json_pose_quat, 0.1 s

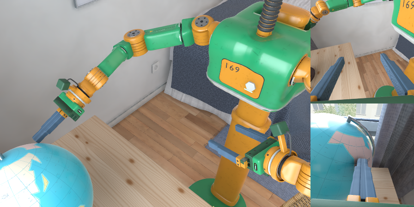R 616 -322 1061, 91 -6 -41, -6 -100 0, 0. L 305 74 1119, -23 -89 -38, -97 24 2, 80. Camera 768 251 1673, -53 -49 -69, -68 73 1
{"right": {"position": [0.616, -0.322, 1.061], "rotation": [0.018, 0.839, -0.025, 0.543], "gripper": 0.000}, "left": {"position": [0.305, 0.074, 1.119], "rotation": [0.442, 0.516, -0.652, 0.336], "gripper": 0.080}}

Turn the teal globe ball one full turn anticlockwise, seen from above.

{"right": {"position": [0.631, -0.340, 1.050], "rotation": [0.021, 0.840, -0.027, 0.542]}, "left": {"position": [0.307, 0.075, 1.118], "rotation": [0.443, 0.516, -0.651, 0.336]}}
